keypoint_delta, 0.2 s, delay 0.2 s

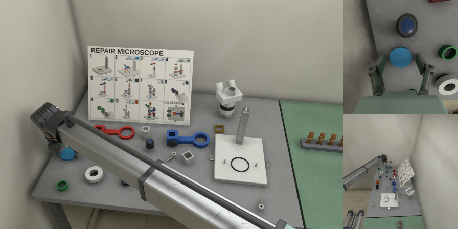R -378 876 747, 2 98 20, 99 0 -13, 74. Base. Camera 891, 0 67 74, 100 -1 0

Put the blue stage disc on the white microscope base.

R500500500530500496470500504 B500500500
